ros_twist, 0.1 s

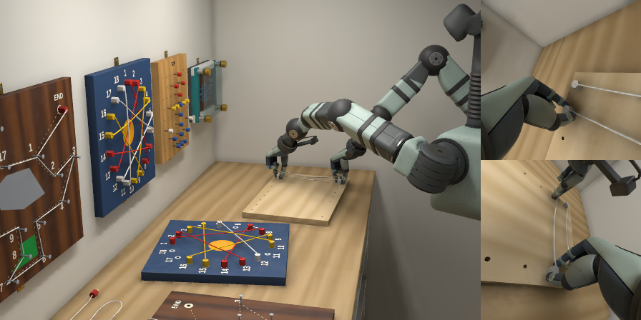R 509 -34 853, 0 -1 -100, 99 -10 1, 5, tips 12 26 105, 13 49 106, 6 36 62, -8 34 56. L 695 55 853, 0 -1 -100, -99 10 0, 4, tips 12 -26 105, 13 -48 106, 6 -37 62, -8 -34 55. Base. Camera -612 1628 1482, 66 -70 -27, -73 -68 -1

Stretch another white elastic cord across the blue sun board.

right_twist: {linear: {x: 0.000, y: 0.000, z: 0.000}, angular: {x: 0.00, y: 0.00, z: 0.00}}
right_gripper: {position: 0.000}
right_thumb: {thumb_x: 0.001, thumb_y: 0.040, thumb_z: -0.014}
right_index: {index_x: 0.006, index_y: -0.043, index_z: -0.016}
right_middle: {middle_x: 0.000, middle_y: 0.000, middle_z: -0.010}
right_ring: {ring_x: 0.000, ring_y: 0.000, ring_z: -0.010}
left_twist: {linear: {x: -0.003, y: -0.004, z: 0.002}, angular: {x: 0.00, y: 0.00, z: 0.00}}
left_gripper: {position: 0.000}
left_thumb: {thumb_x: 0.004, thumb_y: -0.014, thumb_z: -0.010}
left_index: {index_x: 0.006, index_y: 0.013, index_z: -0.007}
left_middle: {middle_x: 0.000, middle_y: 0.000, middle_z: 0.000}
left_ring: {ring_x: 0.000, ring_y: 0.000, ring_z: 0.000}
cmd_vel: {linear: {x: 0.000, y: 0.000}, angular: {z: 0.00}}
